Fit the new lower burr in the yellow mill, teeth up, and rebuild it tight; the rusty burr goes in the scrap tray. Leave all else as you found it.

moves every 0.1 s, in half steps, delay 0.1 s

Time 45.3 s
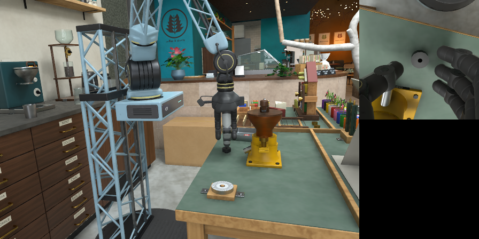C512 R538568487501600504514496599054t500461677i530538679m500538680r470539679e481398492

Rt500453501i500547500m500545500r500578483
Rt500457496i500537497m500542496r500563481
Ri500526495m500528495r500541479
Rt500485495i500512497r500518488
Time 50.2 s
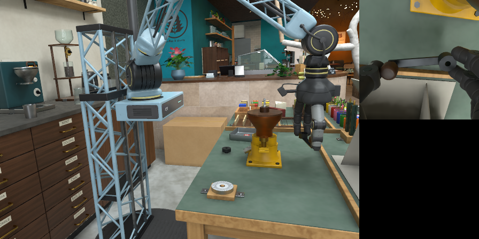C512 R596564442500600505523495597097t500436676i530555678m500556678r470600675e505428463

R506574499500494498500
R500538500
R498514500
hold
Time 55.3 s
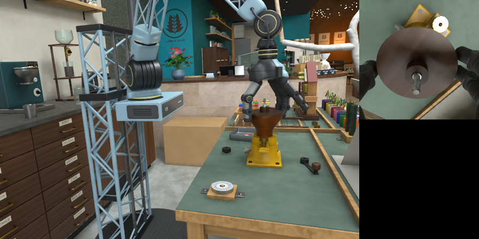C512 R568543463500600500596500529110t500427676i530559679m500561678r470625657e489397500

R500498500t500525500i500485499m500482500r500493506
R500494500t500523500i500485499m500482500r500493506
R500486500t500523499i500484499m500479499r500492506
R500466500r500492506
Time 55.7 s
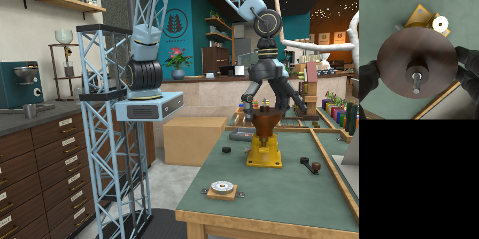C512 R568542463500600500596500529102t500434676i530556678m500559678r470618663e489397500

R500442500r500492506
R500422502t500519500i500486499m500483499r500492505
R500416500t500516500i500489499m500485499r500492505
R500414500t500513501i500491500m500487500
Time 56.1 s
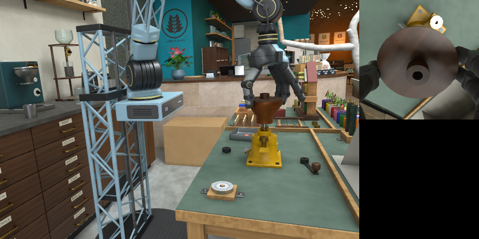C512 R568529463500600500596500529102t500434676i530556678m500559678r470608670e485394506

R500416500t500511501i500492500m500488500r500494503
R500416498t500510501i500494500m500490500
R501422492500498500500t500510501r500495502
R502446473500494500500r500495502
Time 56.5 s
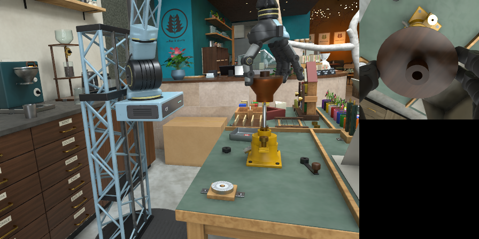C512 R568510463500600499596500530103t500433676i530556678m500559678r470600674e479389516

R505476449502492500500r500495502
R509514422502486502500r500496502
R511540402500480502500m500489500
R510560396500476500500e525540402
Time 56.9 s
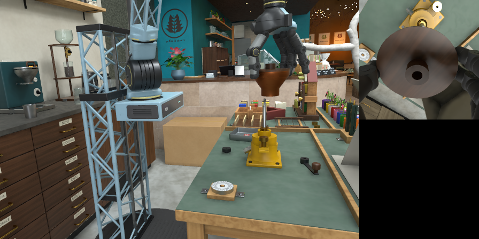C512 R570509451500600500593500537103t500433676i530556678m500559678r470596676e480391510

R510570396500474500500t500513501i500492500m500487500
R510574398498472498500t500519500i500487499m500483499r500501499
R513578401498470498500t500523500i500485499m500480499
R509578406498470498500i500485499
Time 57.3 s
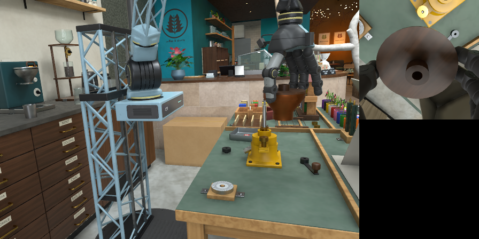C512 R572524429500600501584500555102t500433676i530555678m500558678r470595676e486401489

R509582404498470498500r500499500
R509584406498470500500
R510586410498472500500
R510586416498476498500
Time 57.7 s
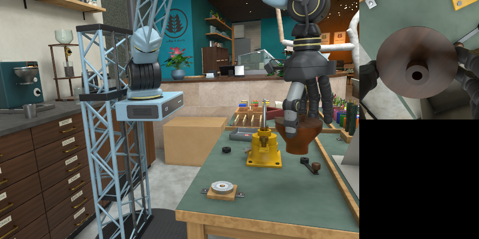C512 R574544406499600501568500574102t500433676i530555678m500558678r470594676e493420466

R510582424498482498500
R506570445498486498500
R504554469498492498500e505542465
R502528488498496498500
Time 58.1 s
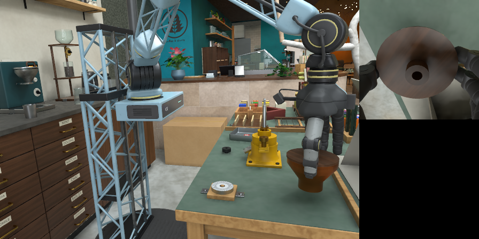C512 R576559394500600501559499580102t500433676i530555678m500558678r470594676e496433454

hold
hold
hold
hold
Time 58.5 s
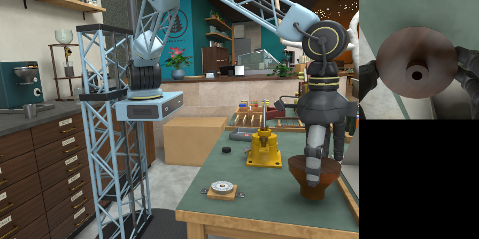C512 R576560393500600500559500581102t500433676i530555678m500558678r470594676e495434454

hold
R500506498
R498514498
R498522498
R500520500
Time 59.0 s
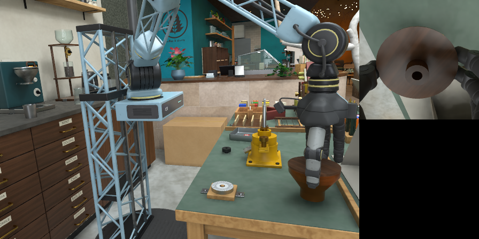C512 R576562393500600500559500581102t500433676i530555678m500558678r470594676e496434453

hold
hold
hold
R500500500
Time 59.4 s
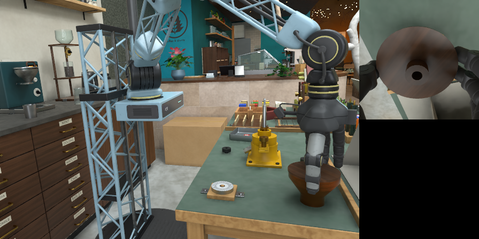C512 R576564393500600500559500581102t500433676i530555678m500558678r470594676e496436452

R500502500t500518500i500489500m500485500
Rt500506500i500496500m500495500
Rt500499500i500501500m500501500
hold
Ri500501500m500501500
Rt500500501i500501500m500501500
Rt500497500i500504500m500504500r500504498
Rt500493500i500511500m500510500r500512494
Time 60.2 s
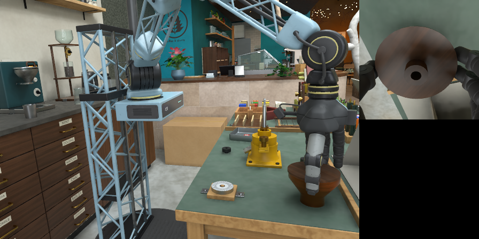C512 R576565393500600500559500581107t500430676i530557678m500560678r470594676e496436452

R500496500t500489500i500516500m500513500r500516491
R500478500t500489500i500515500m500512500r500520488
R500460500t500494500m500507500
R500446502r500510493
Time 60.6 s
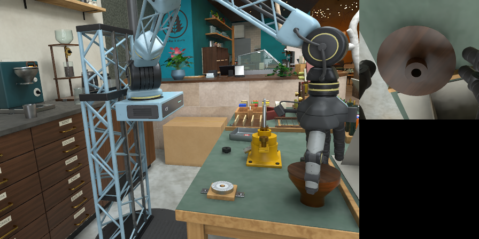C512 R576561393500600500559500581133t500419676i530575678m500575678r470615664e496434454

R500444500t500501500r500508494
R500462500t500502500r500507495
Rt500503500r500505496
R500500500
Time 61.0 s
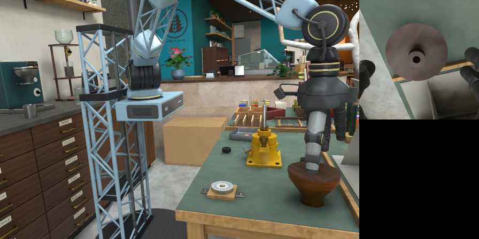C512 R576553393500600500559500581131t500421676i530576678m500575678r470624657e494430456

hold
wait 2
Ri500503499m500501500
Rt500496501i500512497m500505501
Rt500490501i500530491m500510501
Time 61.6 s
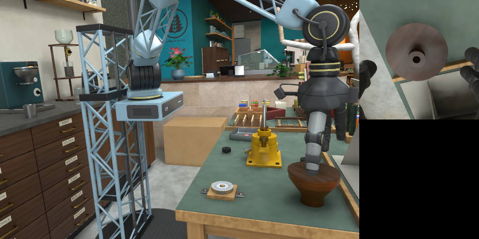C512 R576553393500600500559500581130t500422676i530576678m500576678r470624657e494430456

Rt500488500i500541483m500512500
Rt500490499i500532484m500509499
Rt500494499
Ri500507495m500502500
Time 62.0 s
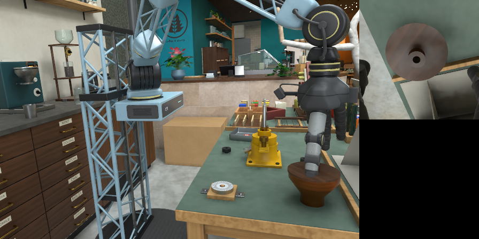C512 R576553393500600500559500581152t500410676i530615664m500589678r470624657e494430456

Ri500504497
Ri500504498
R500490500500504500500t500504500i500503498m500495500
R500474500500508502500t500507500m500492500
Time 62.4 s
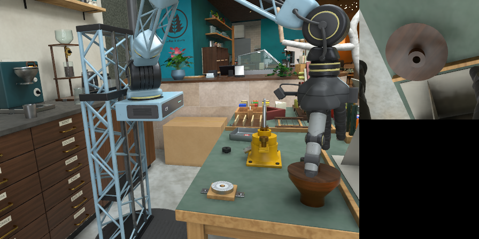C512 R576552393500600500560500580152t500408676i530624657m500589678r470624657e494430456

R500452502500516502500t500510500m500490500
R499432506502526502500t500510500m500490500
R498416512505536503500t500510500m500490500
R496406517506546503500t500508500m500490500
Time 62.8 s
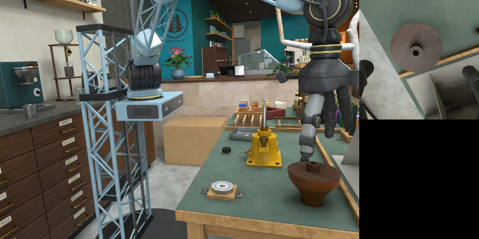C512 R575541394499600501571500571135t500419676i530625657m500577679r470624657e494427459

R495406525509552505500t500507499m500489499
R491410534509556505500t500506499m500489499
R488418544508560503500t500506500m500489500
R486426557508562501500t500507500m500489500
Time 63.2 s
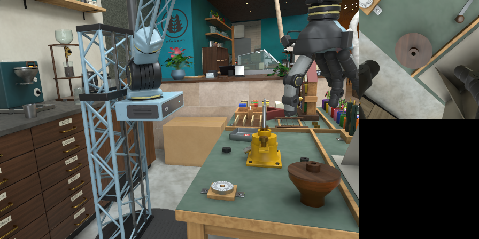C512 R574520401499600508595499532111t500428676i530625657m500563678r470625657e493416471

R481440565510562501500t500508500m500489501e475452552
R480458575510564501500t500509500m500489500e469452555
R477480582512564498500t500509500m500489500e470452561
R478500586512564496500t500509500m500488500e471454565
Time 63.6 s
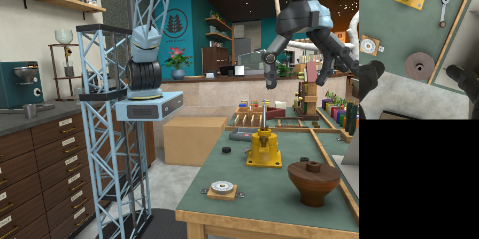C512 R570511417505599514599498485089t500437676i530625657m500550678r470625657e488405484

R477520584510564497500t500509500m500488500e472458562
R477536580509566495500t500509500m500488500
R478550576509564495500t500509500m500488500
R479560568507562493500t500509500m500495500
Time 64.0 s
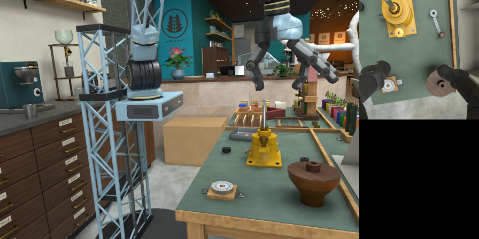C512 R566516432514598515583497445069t500445676i530625657m500537678r470625657e483398494

R484572561505560493500t500510500m500495500
R483580553505558493500t500511500m500496500
R486586546503554494500t500512500m500497500
R489592538503550494500t500512500
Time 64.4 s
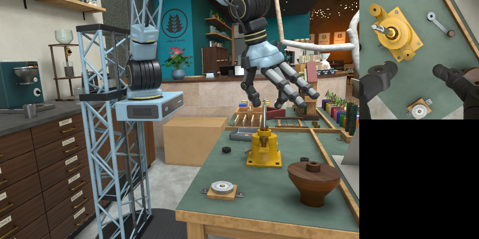C512 R562532445525596511551496414051t500456676i530625657m500531678r470625657e481394502

R492592529501544494500t500502499m500496499
R494588517501536494500t500507498i500497502m500487497r500496504
R497574508499522496500t500503500i500499500m500501500r500501500
R500554502t500505500i500501499m500504501
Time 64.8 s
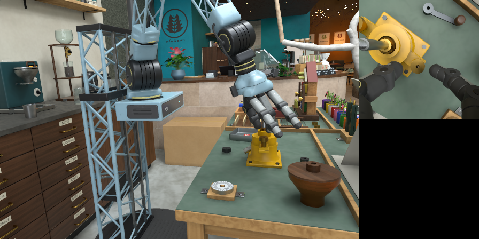C512 R561553450531595503522496403034t500465675i530622659m500523677r470623658e485397496

R500532500
R500512500500500500500
hold
Rt500499501
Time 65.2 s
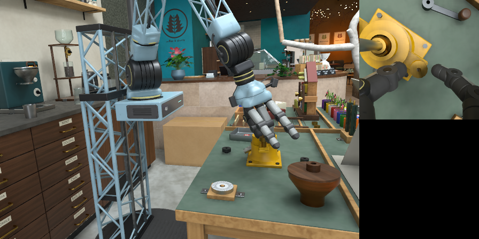C512 R561557450531595503521496402037t500469675i530625656m500529678r470624658e486399494

hold
R502504502t500502501m500496500
R502506502t500505501m500493500
R504508499t500508501m500490500
R504506499498498500500t500505501m500495500
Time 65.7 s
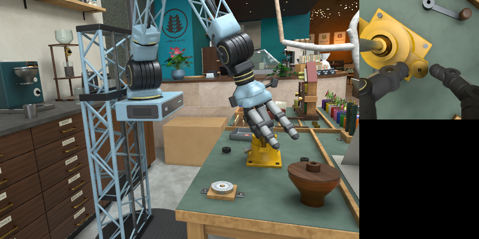C512 R561557450531595503521496402026t500475675i530625657m500524678r470624658e486399493

Rt500499501m500499500
R502506500498496500500t500508497i500496503m500485494r500499501
R502506500498494500500t500517493i500493506m500470487r500495504
R502504500500492500500t500524489i500493506m500461480r500491507
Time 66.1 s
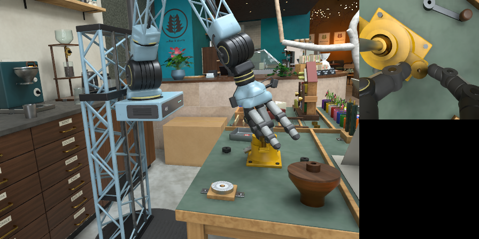C512 R561557450531595504524496403022t500476675i530622659m500522678r470623659e486399493

R502502500500484500500i500492506r500492507
R502502498500472500500t500524490i500492506m500462481r500492506
R502502498500450500500i500492506r500492506
R504502497500424500500i500492505r500492505e482526446
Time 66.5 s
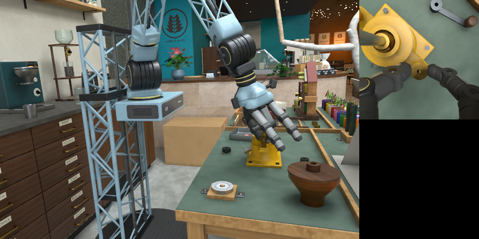C512 R561557450529595510544496410020t500477674i530612667m500521677r470612667e485401489

R503502495500406500500i500492505r500492505
R505502495500400500500i500492505r500493504
R506502497500398500500i500492505r500493504
R506502497500398500500
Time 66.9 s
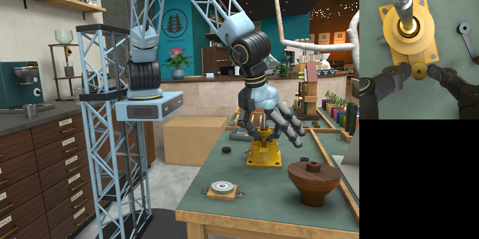C512 R561557449519595525587495452020t500477675i530604672m500521677r470604672e483406479

R508502499500398500500i500496502r500495502
R508502499500398502500
R508502501500398502500i500498500r500497501
R506502503500398500500i500498501r500496502
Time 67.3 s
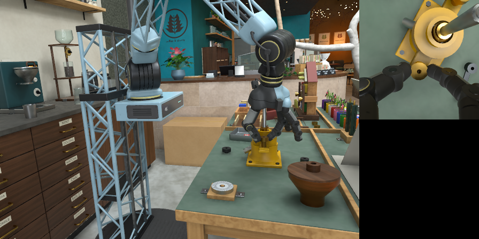C512 R562557449494595530595496532020t500477675i530598675m500520677r470598675e489416469

R506502503500422500500i500497501
R504502501500460502500
hold
R502502502500498500500
